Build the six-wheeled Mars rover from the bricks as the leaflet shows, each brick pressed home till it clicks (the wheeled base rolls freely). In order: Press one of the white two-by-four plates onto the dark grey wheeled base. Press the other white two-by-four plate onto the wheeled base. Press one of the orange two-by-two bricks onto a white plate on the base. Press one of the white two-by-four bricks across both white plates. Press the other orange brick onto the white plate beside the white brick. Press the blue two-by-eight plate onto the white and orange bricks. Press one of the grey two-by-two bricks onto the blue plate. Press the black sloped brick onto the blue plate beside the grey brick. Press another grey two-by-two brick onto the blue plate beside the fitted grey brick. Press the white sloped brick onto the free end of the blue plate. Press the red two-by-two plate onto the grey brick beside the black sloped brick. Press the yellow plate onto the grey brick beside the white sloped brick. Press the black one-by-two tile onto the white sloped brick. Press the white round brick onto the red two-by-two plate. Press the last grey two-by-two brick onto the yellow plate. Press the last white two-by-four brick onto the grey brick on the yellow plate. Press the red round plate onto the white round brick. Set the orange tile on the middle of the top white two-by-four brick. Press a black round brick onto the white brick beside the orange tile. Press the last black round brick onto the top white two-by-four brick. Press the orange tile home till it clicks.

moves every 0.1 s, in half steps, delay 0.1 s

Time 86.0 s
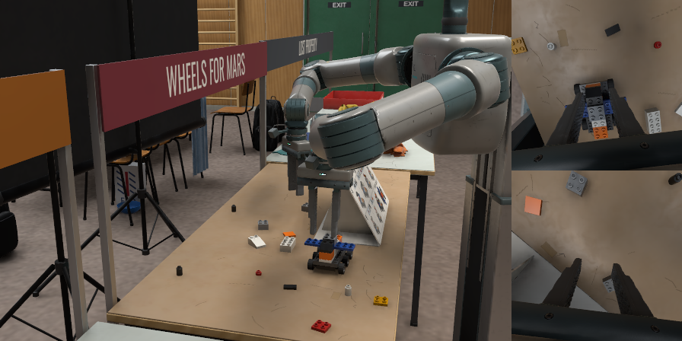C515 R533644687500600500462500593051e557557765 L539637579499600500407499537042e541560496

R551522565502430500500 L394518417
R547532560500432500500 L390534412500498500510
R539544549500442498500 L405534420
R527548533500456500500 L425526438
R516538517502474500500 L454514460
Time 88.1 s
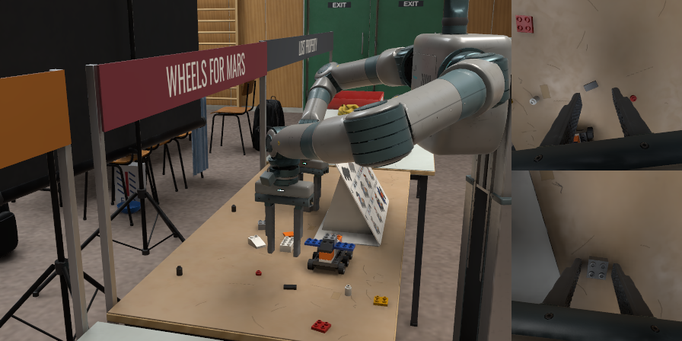C515 R543663701500600500419500559051e572561774 L514642559500600500407500536052e551555484

R502498498500500500460
R502498498500500500460
R502498498500500500460
R500498500500500502490
R500494500500500502490
R500472498502500500490
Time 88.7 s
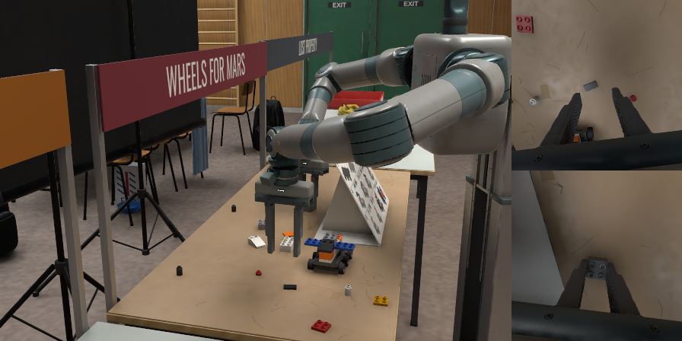C515 R543663701500600500419500559030e572561774 L514642559500600500407500536052e551555484

R497442495502498500500
R486404484500496500500
R475378468500496500500
R460372443500494500500e441448475
R448380421500492498500e409450449
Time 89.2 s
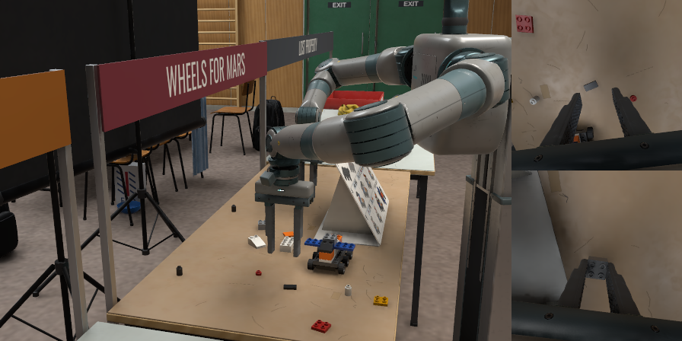C515 R541650699499600500418500557030e571556774 L514642559500600500407500536052e551555484

R439396397500490498500e386458427
R438412381500490498500e375466407
R444432368500490500500e371470391
R451446359500490500500
R465460349500490502500
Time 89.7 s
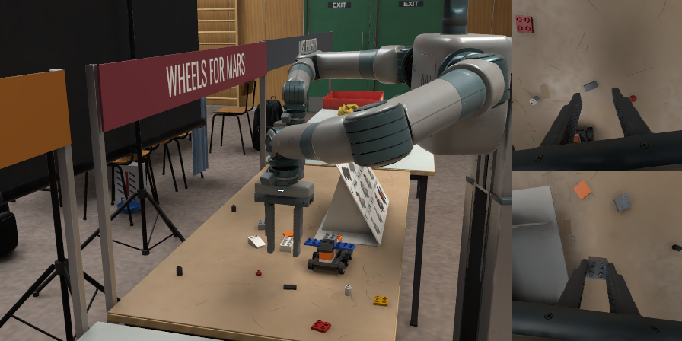C515 R529629678500600500415500552030e549547759 L514642559500600500407500536052e551556484

R478470345500490502500
R493482341500490502500
R505490339498490500500
R523498342498490500500e427506347
R539506344498490500500e438508340
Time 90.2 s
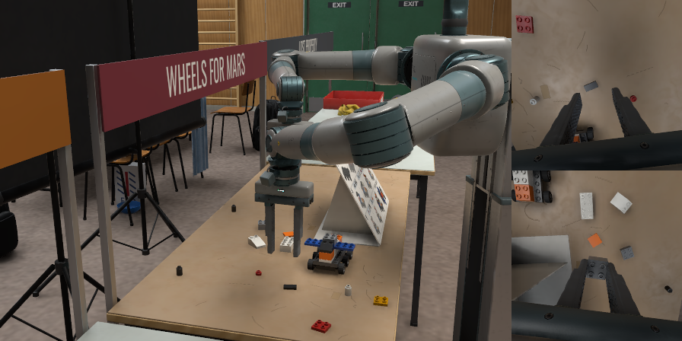C515 R524623646500600501411499546030e526545729 L514642559500600500407500536052e551556484

R554512351498490502500
R567520357498490502500
R580526365498490500500
R587534374498492500500
R585548394498494500500
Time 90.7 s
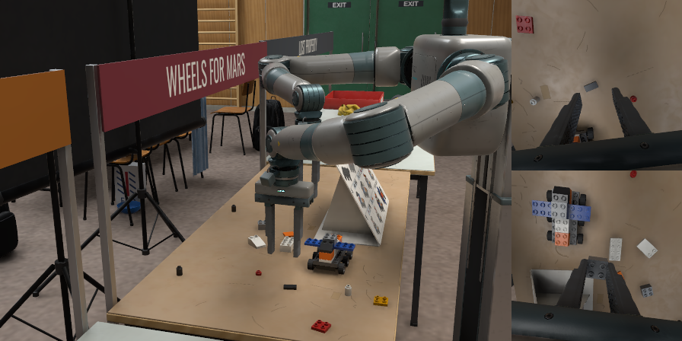C515 R535626614500600501408500539030e516549695 L514642559500600500407500536052e551556484

R578558417498496500500
R552556450
R528546476
R511528494
hold
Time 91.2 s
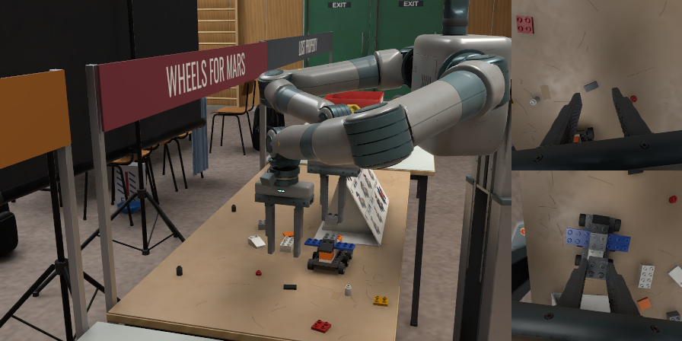C515 R549637598500600501407500536030e516558675 L514642559500600500407500536052e551556484

hold
hold
hold
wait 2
R501498506
hold
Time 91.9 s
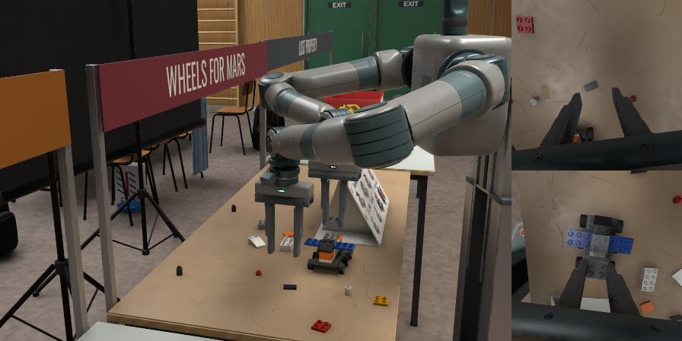C515 R549639597500600500407500536030e516560674 L514642559500600500407500536052e551556484

hold
hold
hold
R502510502
R500524500
R497544493
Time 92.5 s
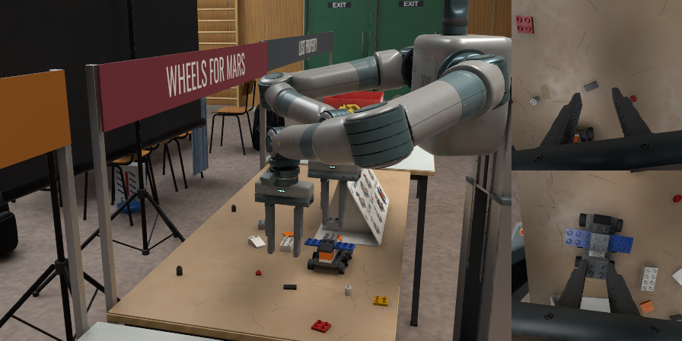C515 R549640598500600500407500536030e516560675 L514642559500600500407500536052e551556484

R496552487
R498546490
R499530496
R504510499
R510502502
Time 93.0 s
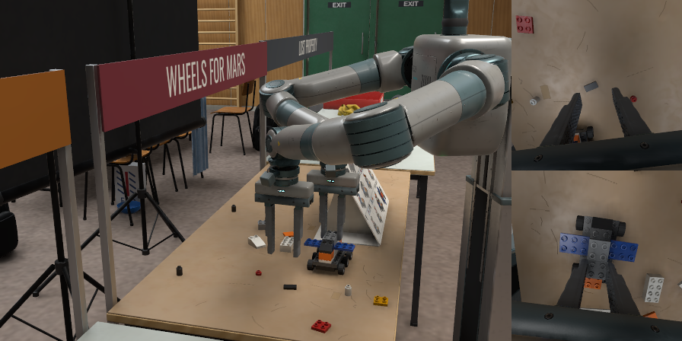C515 R548648596500600500407500536030e518565673 L514642559500600500407500536052e551556484

hold
R506504501
R502508502
R502514502
R501518504
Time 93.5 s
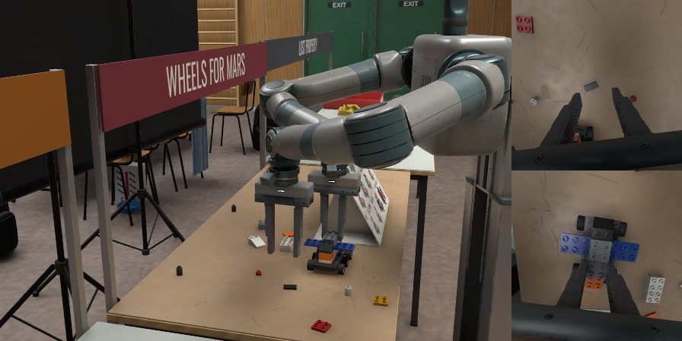C515 R549648596500600500407500536030e518566673 L514642559500600500407500536052e551556484

R501518504
hold
hold
R501508504
R501500504500500500511
hold
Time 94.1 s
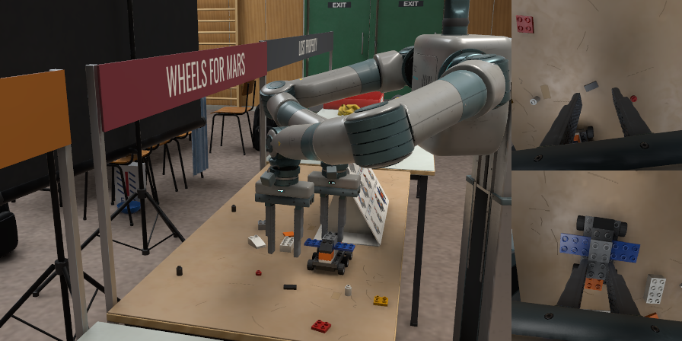C515 R549649596500600500407500536030e518566673 L514642559500600500407500536052e551556484

R502498502
hold
R502490500
R502470500
R497444504500504500500
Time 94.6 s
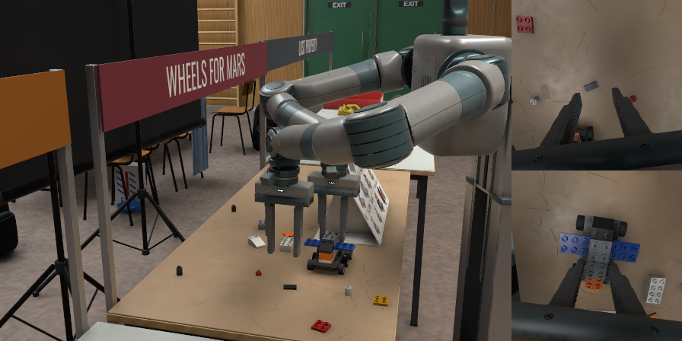C515 R549649596500600500407500536041e518566673 L514642559500600500407500536052e551556484

R481424515500522500500
R463418529500544500500
R445436540500564500500
R436460547500574500510
R431484550500578500500
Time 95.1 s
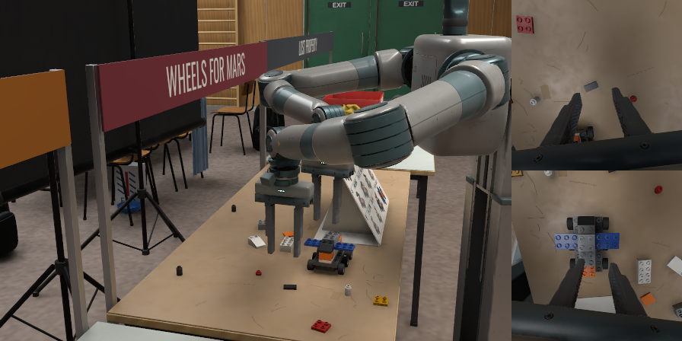C515 R543635599500600500416500555041e516558679 L514642559500600500407500536052e551556484

R434498548500580500500
R436506545500582500500
R439510543500582500500
R441512541500582500500
R443514542500580502500
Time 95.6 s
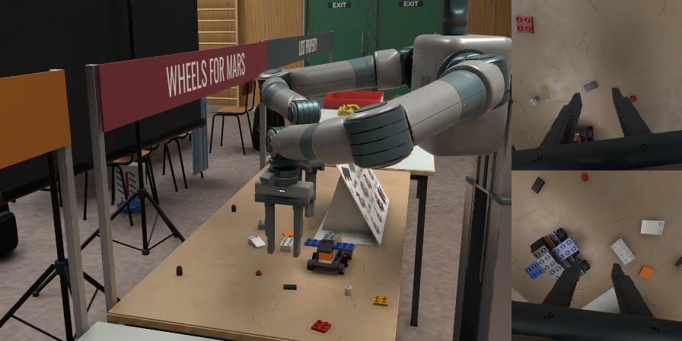C515 R529634609500600500461500592051e517559692 L514642559500600500407500536052e551556484

R443516542500580502500
R443518542500580502500
R443520540500580500500
R443522542500582500500
R443528542500582500500
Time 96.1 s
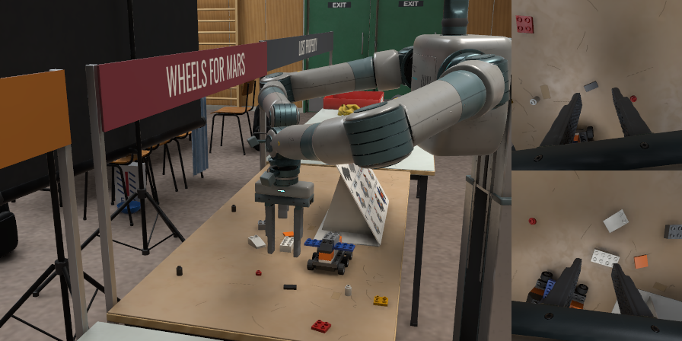C515 R516638617500600500519500598051e519562701 L514642559500600500407500536052e551556484

R441532543500580502500
R438542545500578502500
R438550545500576502500
R450558537500566502500
R463558527500550502500
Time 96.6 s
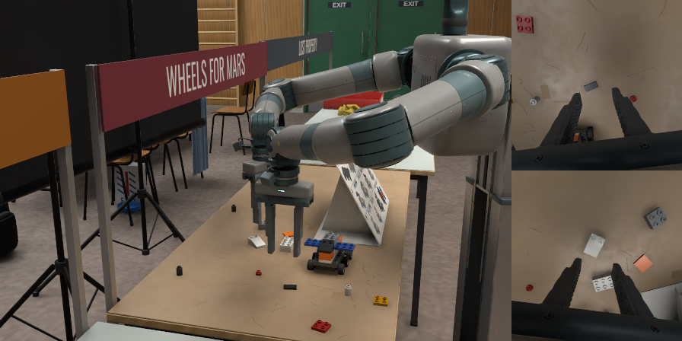C515 R503646625500600500570500571051e521568708 L514642559500600500407500536052e551556484

R481542515500530502500
R493522509
hold
R500500502500502500500
hold
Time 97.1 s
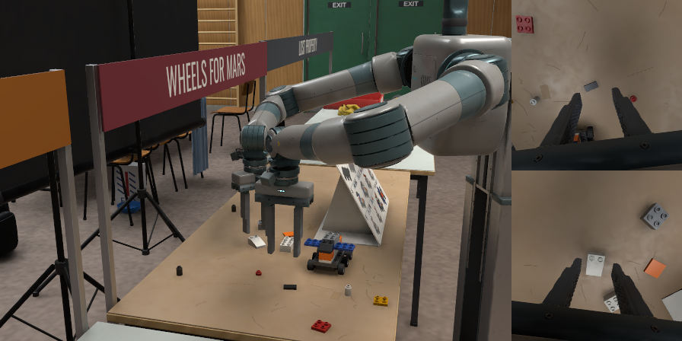C515 R498654629500600500585500553051e523573709 L514642559500600500407500536052e551556484

hold
hold
R500516500500498500500
R498534500
R498548500
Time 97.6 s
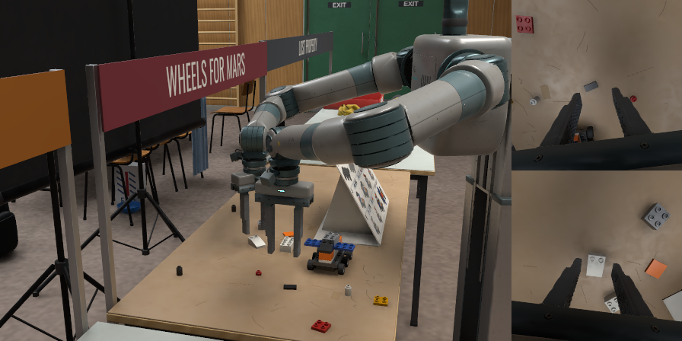C515 R498655628500600500585500553051e523574709 L514642559500600500407500536052e551556484

R500550500500498502500
R502536500
hold
hold
R502500500500500500500
